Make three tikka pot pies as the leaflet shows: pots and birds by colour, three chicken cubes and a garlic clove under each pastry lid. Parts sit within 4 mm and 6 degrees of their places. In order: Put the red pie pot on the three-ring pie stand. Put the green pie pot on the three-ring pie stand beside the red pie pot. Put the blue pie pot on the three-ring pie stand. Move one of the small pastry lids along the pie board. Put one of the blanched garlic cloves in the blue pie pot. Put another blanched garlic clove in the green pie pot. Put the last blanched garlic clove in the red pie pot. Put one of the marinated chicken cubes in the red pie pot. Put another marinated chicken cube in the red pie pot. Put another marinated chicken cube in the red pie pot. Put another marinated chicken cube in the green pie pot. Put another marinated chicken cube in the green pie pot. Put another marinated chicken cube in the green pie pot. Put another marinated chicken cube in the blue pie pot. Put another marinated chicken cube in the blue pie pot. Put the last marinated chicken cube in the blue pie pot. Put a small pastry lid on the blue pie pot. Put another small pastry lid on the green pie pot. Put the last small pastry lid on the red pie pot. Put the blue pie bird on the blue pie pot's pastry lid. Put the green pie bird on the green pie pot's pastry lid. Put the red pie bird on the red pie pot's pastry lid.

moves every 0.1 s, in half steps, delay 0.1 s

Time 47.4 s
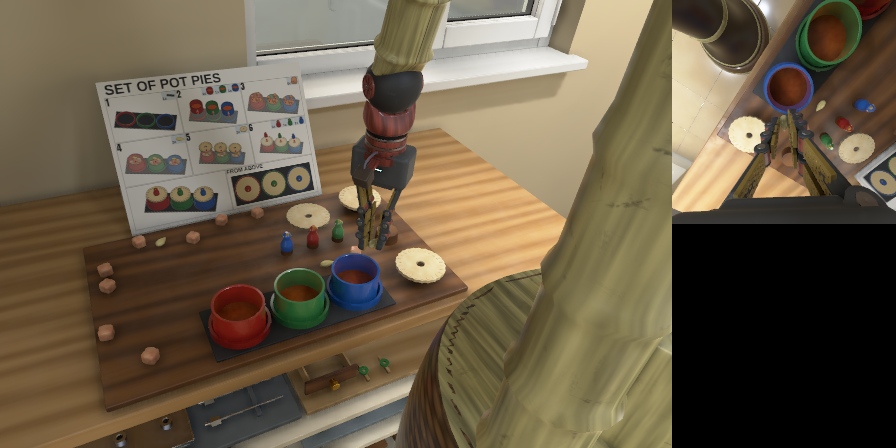C537 R526639422500600501413500549014e542473383

R473498460498576501500
R482506468501556502500
R490510480501536502500
R497506490499518502500
Re487498521
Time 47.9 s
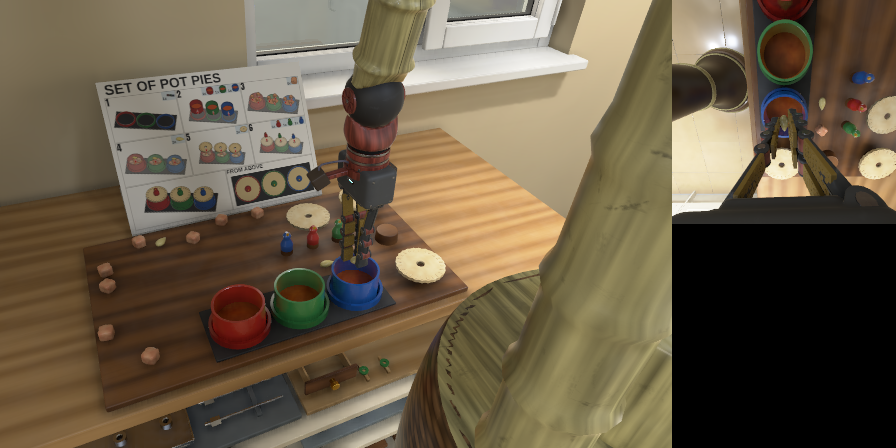C537 R520640413500600500454500589014e537473379

hold
R503496497500500500500
hold
hold
R502498499
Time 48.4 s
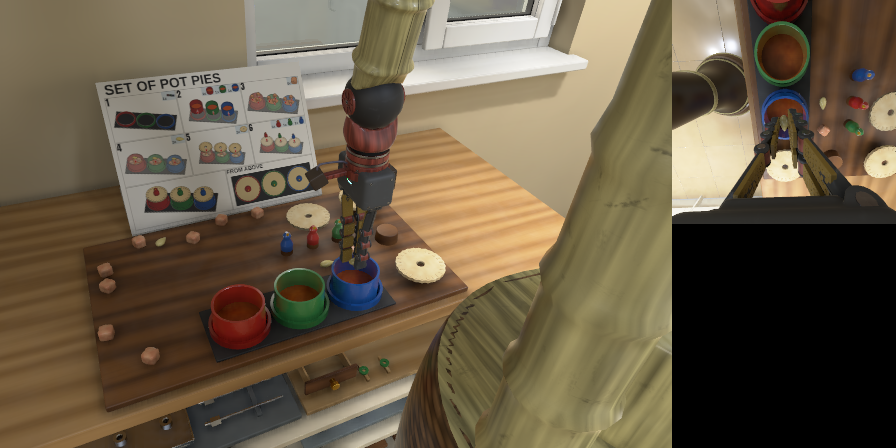C537 R520641413500600500457500590014e537472380

hold
hold
hold
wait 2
R504496499
R506496498
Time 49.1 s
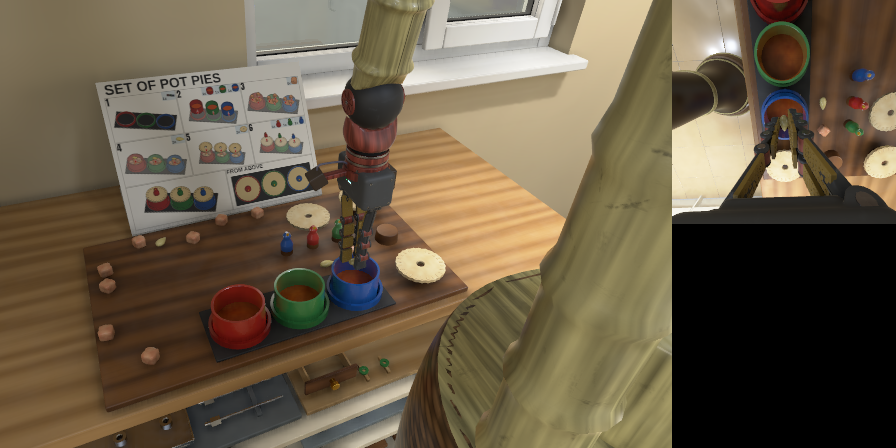C537 R520641413500600500457500590014e536473380

hold
hold
hold
R504502499
R504508501500502500500
R504516501
